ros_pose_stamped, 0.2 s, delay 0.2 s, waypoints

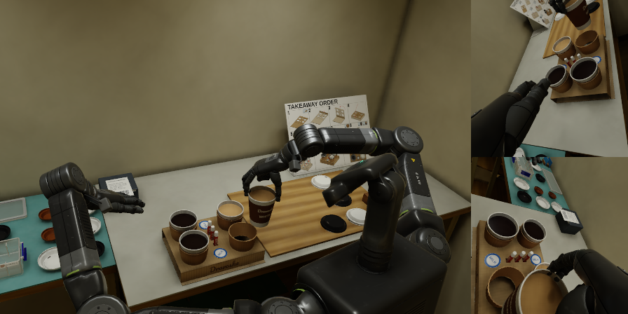R 452 -34 217, 0 0 -100, 75 67 0, 76, tips 15 1 125, 24 92 126, 6 91 126, -10 43 56, -22 42 51. L 501 399 219, 0 0 -100, -43 90 0, 30, tips 56 -104 75, 26 -143 96, 4 -153 102, -18 -145 97, -40 -123 85. Base. Camera -311 611 933, 70 -49 -51, -54 -84 7
right_pose: {position: {x: 0.4524, y: -0.0335, z: 0.2173}, orientation: {x: 0.408, y: 0.913, z: -0.002, w: 0.001}}
right_gripper: {position: 0.0761}
right_thumb: {thumb_x: 0.0153, thumb_y: 0.0007, thumb_z: 0.1254}
right_index: {index_x: 0.0237, index_y: 0.0924, index_z: 0.1259}
right_middle: {middle_x: 0.0057, middle_y: 0.0912, middle_z: 0.1255}
right_ring: {ring_x: -0.0100, ring_y: 0.0426, ring_z: 0.0561}
right_little: {little_x: -0.0218, little_y: 0.0417, little_z: 0.0511}
left_pose: {position: {x: 0.5014, y: 0.3990, z: 0.2195}, orientation: {x: 0.221, y: -0.975, z: 0.001, w: 0.000}}
left_gripper: {position: 0.0296}
left_thumb: {thumb_x: 0.0557, thumb_y: -0.1037, thumb_z: 0.0749}
left_index: {index_x: 0.0262, index_y: -0.1432, index_z: 0.0964}
left_middle: {middle_x: 0.0042, middle_y: -0.1535, middle_z: 0.1022}
left_ring: {ring_x: -0.0177, ring_y: -0.1445, ring_z: 0.0975}
left_little: {little_x: -0.0404, little_y: -0.1226, little_z: 0.0849}
base: {forward: 0.0000, left: 0.0000, turn_left: 0.000}

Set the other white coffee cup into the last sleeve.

right_pose: {position: {x: 0.4585, y: 0.0170, z: 0.2107}, orientation: {x: 0.412, y: 0.911, z: -0.003, w: 0.001}}
right_gripper: {position: 0.0614}
right_thumb: {thumb_x: 0.0152, thumb_y: 0.0167, thumb_z: 0.1260}
right_index: {index_x: 0.0228, index_y: 0.0836, index_z: 0.1260}
right_middle: {middle_x: 0.0060, middle_y: 0.0834, middle_z: 0.1243}
right_ring: {ring_x: -0.0102, ring_y: 0.0428, ring_z: 0.0558}
right_little: {little_x: -0.0212, little_y: 0.0408, little_z: 0.0519}
left_pose: {position: {x: 0.5010, y: 0.3980, z: 0.2202}, orientation: {x: 0.219, y: -0.976, z: 0.001, w: 0.000}}
left_gripper: {position: 0.0292}
left_thumb: {thumb_x: 0.0553, thumb_y: -0.1040, thumb_z: 0.0746}
left_index: {index_x: 0.0260, index_y: -0.1434, index_z: 0.0962}
left_middle: {middle_x: 0.0040, middle_y: -0.1531, middle_z: 0.1024}
left_little: {little_x: -0.0395, little_y: -0.1224, little_z: 0.0847}
base: {forward: -0.0004, left: -0.0002, turn_left: -0.001}
